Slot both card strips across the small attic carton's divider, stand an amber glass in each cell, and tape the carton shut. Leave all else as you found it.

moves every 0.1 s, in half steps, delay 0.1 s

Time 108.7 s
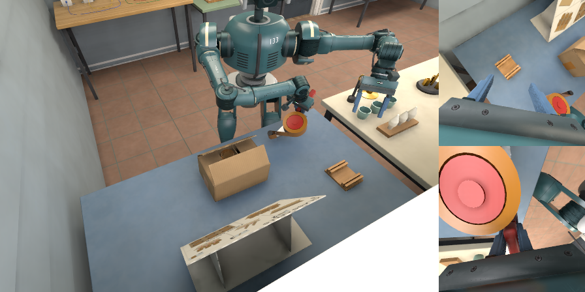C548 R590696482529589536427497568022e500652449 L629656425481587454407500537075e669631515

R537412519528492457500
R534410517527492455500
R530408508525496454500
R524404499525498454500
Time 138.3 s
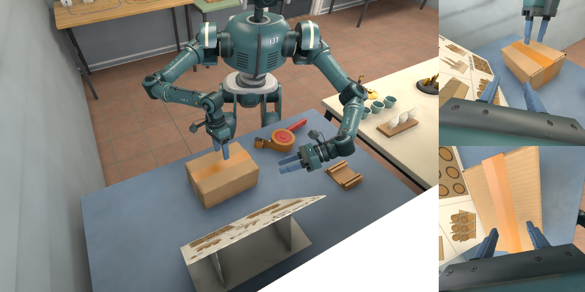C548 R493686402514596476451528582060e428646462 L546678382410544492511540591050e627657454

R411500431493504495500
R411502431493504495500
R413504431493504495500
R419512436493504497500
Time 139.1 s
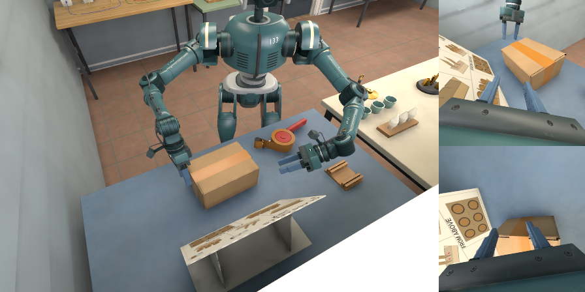C548 R462694378518593467456537582060e424649466 L546678382411544492511540591050e627657454

R516544507
R523522513
R526506515
R526502517
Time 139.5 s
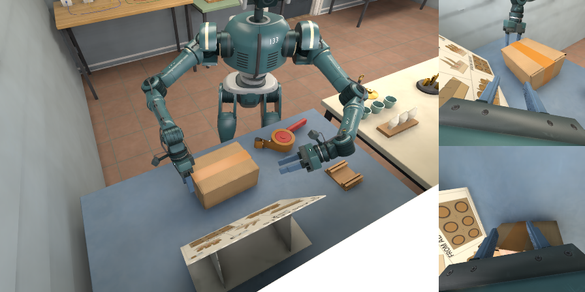C548 R464704379518593467456538581060e425653467 L546678382411544492511540591050e627657454

R528500516
R532502518
R532500518
R530500518
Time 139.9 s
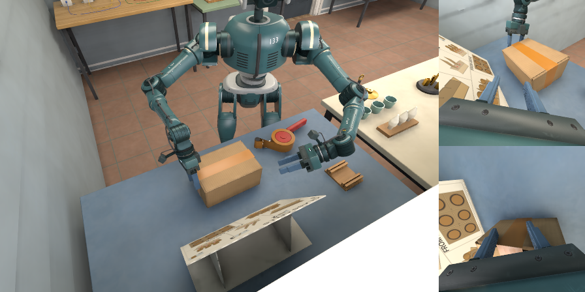C548 R469704382517593466456538581060e425654468 L546678382411544492511540591050e627657454

R530500518
R526498515
R507488505
R485474497
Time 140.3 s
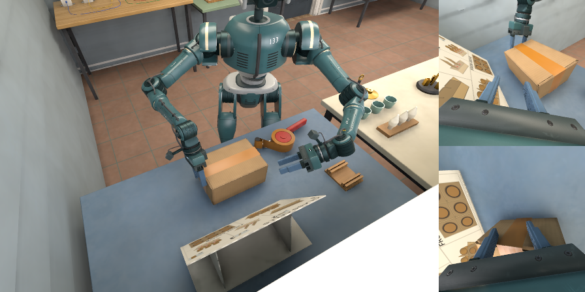C548 R475704386517593466456538582060e425654468 L546678382411544492511540591050e627657454

R470450504e481472508
R467434517e471462517
R467424528e470464521
R468422531
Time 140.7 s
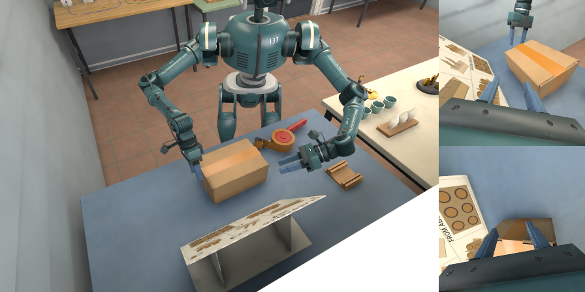C548 R471695387518593466456538581060e421649470 L546678382410544492511540591050e627657454

R470424531
R473432528
R480446521
R485462514
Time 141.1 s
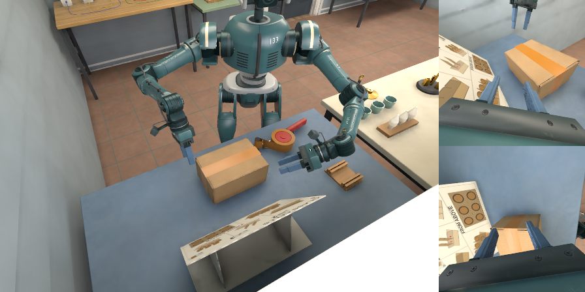C548 R464679394518593466456538581060e416643475 L546678382410544492511540591050e627656454

R493482508
R497494503
hold
R500500500
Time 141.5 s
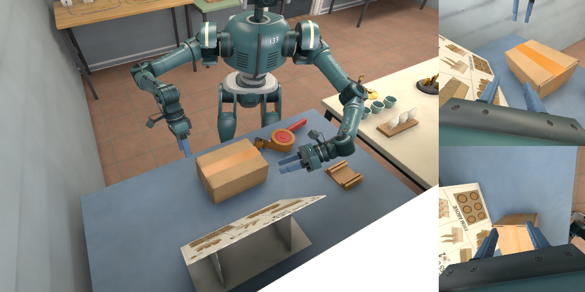C548 R462674396518593467456538582060e414642476 L546678382410544492511540591050e627657454

hold
hold
hold
hold
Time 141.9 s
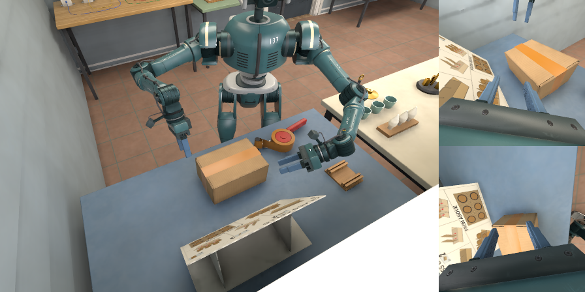C548 R462674396518593467456538582060e414642476 L546678382410544492511540591050e627656454

hold
hold
hold
hold
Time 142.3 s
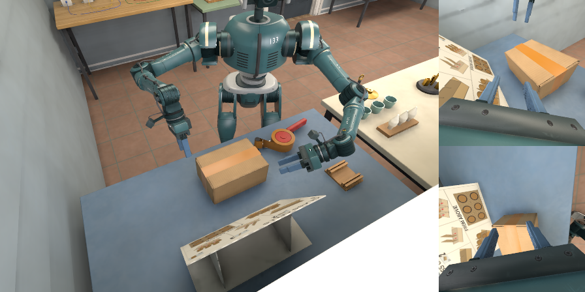C548 R462674396518593467456538582060e414642476 L546678382410544492511540591050e627656454

done
